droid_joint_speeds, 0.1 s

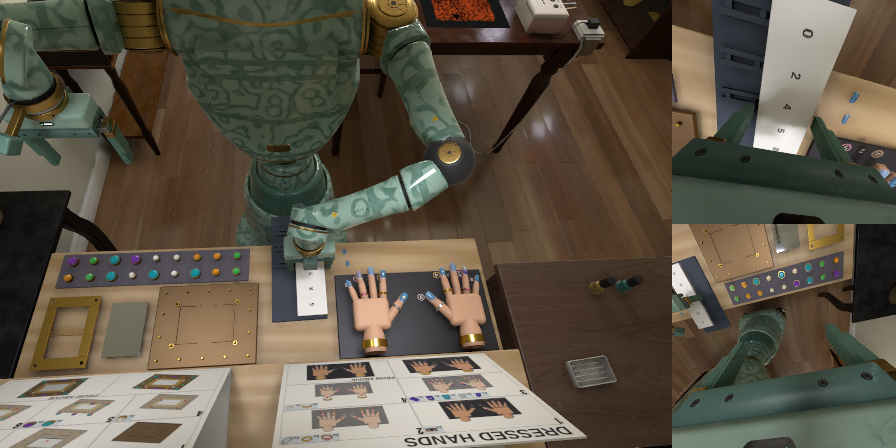R joints 123 68 -86 124 -116 136 -171, 358 -295 1142, -1 1 -100, 1 -100 -1, 110. L joints 88 22 -110 99 99 -81 106, 432 74 809, 0 0 -100, -4 100 0, 80. Torso joints 314. Base. Camera 784 75 1682, -47 7 -88, 5 100 5

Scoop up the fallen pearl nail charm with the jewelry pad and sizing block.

[0.00, 0.00, 0.00, 0.00, 0.00, 0.00, 0.00, 0.00, 0.20, 0.05, 0.04, 0.17, 0.20, -0.12, 0.09, 0.28, 0.000, 0.000, 0.000, 0.00]
